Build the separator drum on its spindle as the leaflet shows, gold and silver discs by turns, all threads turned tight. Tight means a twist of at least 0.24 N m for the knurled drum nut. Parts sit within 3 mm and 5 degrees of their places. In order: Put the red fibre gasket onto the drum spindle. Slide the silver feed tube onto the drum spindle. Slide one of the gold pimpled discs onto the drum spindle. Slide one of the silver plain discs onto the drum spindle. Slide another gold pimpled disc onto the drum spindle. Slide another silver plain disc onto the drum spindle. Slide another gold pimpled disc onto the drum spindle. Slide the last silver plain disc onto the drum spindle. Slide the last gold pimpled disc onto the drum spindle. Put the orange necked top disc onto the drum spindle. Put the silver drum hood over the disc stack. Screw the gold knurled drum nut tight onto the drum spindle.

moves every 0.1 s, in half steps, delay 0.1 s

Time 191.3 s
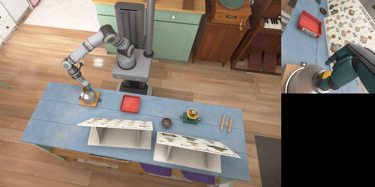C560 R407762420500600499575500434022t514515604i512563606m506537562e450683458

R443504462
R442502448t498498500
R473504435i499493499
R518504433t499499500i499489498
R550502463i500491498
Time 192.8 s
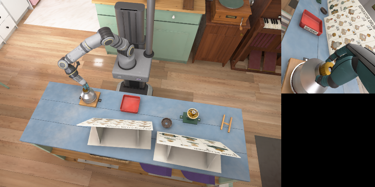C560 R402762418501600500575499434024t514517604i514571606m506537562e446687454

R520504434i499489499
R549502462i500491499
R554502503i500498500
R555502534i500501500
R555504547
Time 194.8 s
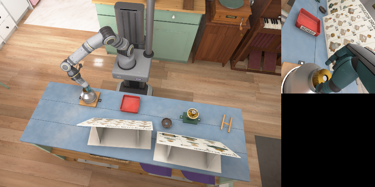C560 R410762416500600499575499434029t511508605i512563605m506537562e452683457

R458506489t504510499
R468506482t499501500
Rt497498500
Rt495497500
hold
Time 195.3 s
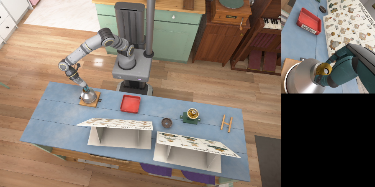C560 R404763416501600500575499434021t515516605i512563605m506537562e449686455

Rt497499500
Rt499500500
Rt500504500i500497500
Rt501506500i500495500
Rt501503500i500495500
Rt501506499i501494499
Rt502518495i503483495m500500498
R497502497t503529490i504473490m500500497
R498502499500502500500t503531488i504471488
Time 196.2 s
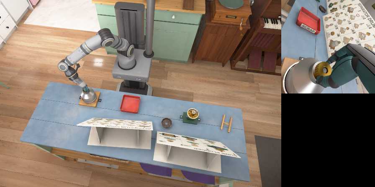C560 R404763416500600500575499434018t512518604i512559605m506537561e449686455

R498502499500514500500t503532488i505470488m500500497
R500502497500530500500
R500502497500542500500t503531489m500500497
R500502497502548501500
R500502497500550500500
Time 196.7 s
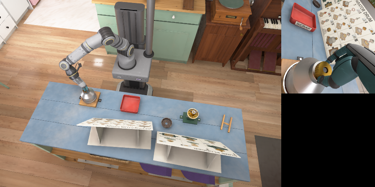C560 R404763416500600500563499422017t509519604i515559605m506537557e451684457

R500502497500546500500t507531488m500500498
R497502497500534500500
Rt511531488m500500498
hold
hold
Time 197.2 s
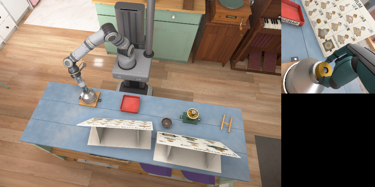C560 R404763416500600499545499411016t508519604i516559605m506537554e454681460

Rt511531488m500501498
hold
R500502497500502500500
R500502497500510500500
R500502497500520500500t511531488
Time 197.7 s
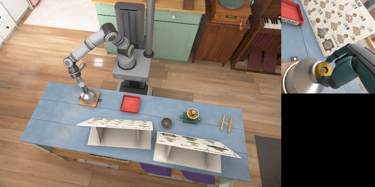C560 R404763416500600499544499410017t510519604i516559605m506538552e454681460

hold
hold
hold
Rt512532488
hold
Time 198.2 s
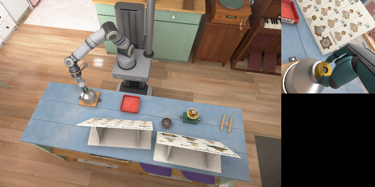C560 R404763415500600499538499407017t510519604i516559605m506538552e455680462

hold
R500502497502512501500
R500502497502520501500
R500502497500520500500t513532487
hold
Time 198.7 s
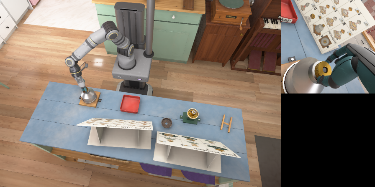C560 R404763415500600500533500406017t511518604i516559605m506538552e456680462

R501504498500508500500
hold
hold
hold
R500502497501514498500
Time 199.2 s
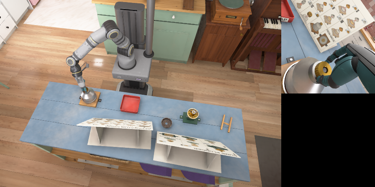C560 R404763415500600499529499404018t512518605i516559605m506538552e457679463

R500502497501524498500
R500502497500524500500
Rt513533487
hold
hold
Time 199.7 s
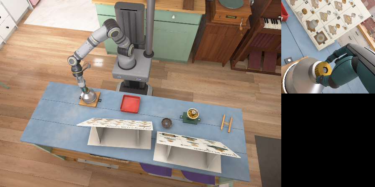C560 R404763415500600499520499402018t512518605i516559605m506538552e458678465

hold
hold
R500502497501516498500
R500502497501528498500
R500502497500528500500t514533486
hold
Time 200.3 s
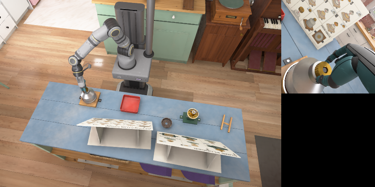C560 R404763416500600500511500401018t512518605i516559605m506538552e459677467

hold
R500504497500506500500
hold
hold
Rt510525492i500475491
R500502497t504509498i499492498
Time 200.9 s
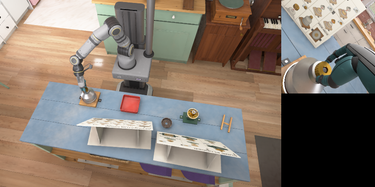C560 R404763416500600499507499400018t513518605i516559605m506538552e460677468

Rt500499500i501500500
Rt501499500i501501500
Rt501499500i501502500
Rt502499500i501502500
Rt501494499i501506500m500500502
Rt501489499i499511500m500499505
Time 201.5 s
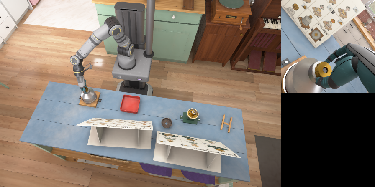C560 R404763415500600499506499400022t512515605i516562606m506538552e460677468

Rt500491500i498509500
Rt500496500i497504499m500500505
Rm500500505
Rt500501500
Rm500500503
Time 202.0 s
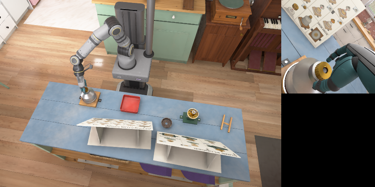C560 R404763415500600499506499400035t513506604i513571605m506537560e460677468

hold
R498500499
R498488499
R498472499
R502452501
R506438505
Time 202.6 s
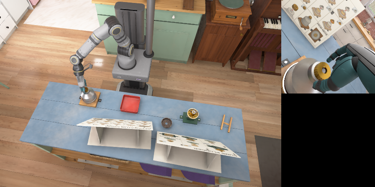C560 R404761416500600499506499400035t513507604i513571605m506537562e460676469

R521430519
R534428535
R551432549
R557440556
R553452553
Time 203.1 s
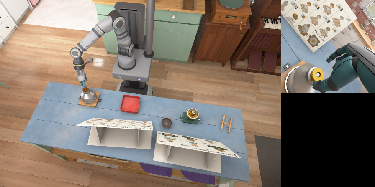C560 R410747421500600499506499400035t513507604i513571605m506537562e467673486

R543466542
R527480527
Re515508545
hold
hold
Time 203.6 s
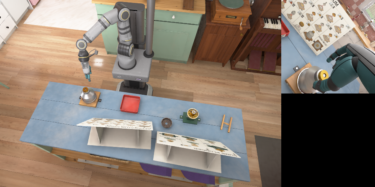C560 R416741428500600499506499400035t513507604i513571605m506537562e471674497

hold
hold
hold
hold
hold
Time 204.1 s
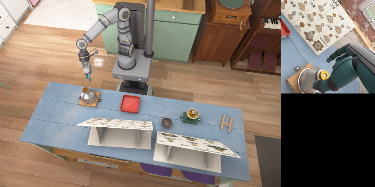C560 R417741428500600499506499400035t513507604i513571605m506537562e471674497

hold
hold
hold
hold
hold
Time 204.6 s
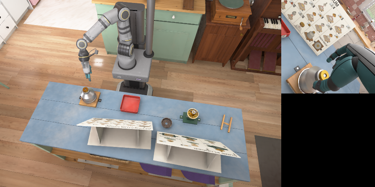C560 R417741428500600499506499400035t513507604i513571605m506537562e471674497

done
